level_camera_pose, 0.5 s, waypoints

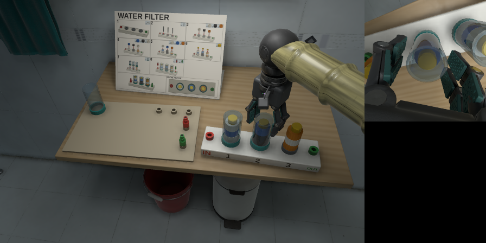R 200 583 556, 1 100 -1, -70 2 71, 65. Base. Camera 722, -4 72 70, 100 6 0
R550646389501600499430502571065 B500500500

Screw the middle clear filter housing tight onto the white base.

R550646389501600499400501495065
